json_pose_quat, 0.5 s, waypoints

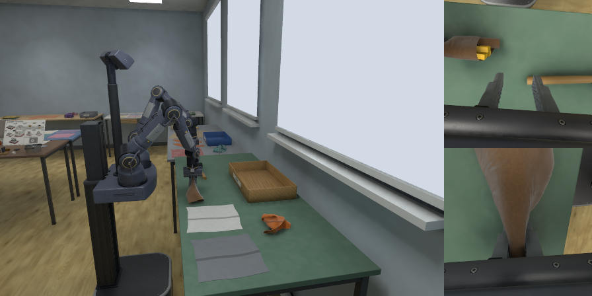R 400 -78 55, 0 15 -99, -100 -1 0, 16. L 411 106 192, -1 0 -100, 0 100 0, 41. Base. Camera 312 -1622 688, 17 95 -25, 99 -17 0
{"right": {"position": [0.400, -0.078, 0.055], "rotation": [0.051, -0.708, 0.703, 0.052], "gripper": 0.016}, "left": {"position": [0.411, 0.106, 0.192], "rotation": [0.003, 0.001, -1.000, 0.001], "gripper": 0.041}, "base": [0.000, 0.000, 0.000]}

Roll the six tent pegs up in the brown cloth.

{"right": {"position": [0.403, -0.076, 0.067], "rotation": [0.052, -0.707, 0.703, 0.052], "gripper": 0.009}, "left": {"rotation": [0.002, 0.002, -1.000, 0.001]}}
